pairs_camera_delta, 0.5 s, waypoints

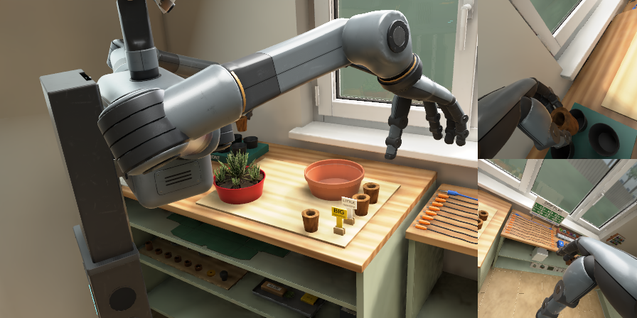R 303 -27 797, 11 91 39, 89 -26 37, 96, tips 17 -13 122, 29 106 123, 6 107 125, -18 107 121. L 11 -163 1822, 11 92 37, -91 25 -34, 41, tips 17 -14 123, 26 -71 125, 6 -71 125, -14 -42 56. Base. Camera 1520, -10 -92 -39

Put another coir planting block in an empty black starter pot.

R: position x=+1 y=+0 z=+0 rotation rx=-0.1 ry=+0.2 rz=+0.2 thumb thumb_x=+0 thumb_y=+0 thumb_z=+0 index index_x=+0 index_y=+0 index_z=+0 middle middle_x=+0 middle_y=+0 middle_z=+0 ring ring_x=+0 ring_y=+0 ring_z=+0 | L: position x=-34 y=+8 z=+63 rotation rx=+0.4 ry=+1.9 rz=+0.8 grip=-15 thumb thumb_x=+0 thumb_y=-11 thumb_z=-1 index index_x=+0 index_y=+4 index_z=-1 middle middle_x=+0 middle_y=+5 middle_z=-2 ring ring_x=+0 ring_y=+0 ring_z=+0 | base forward=+0 left=+0 turn_left=+0.0
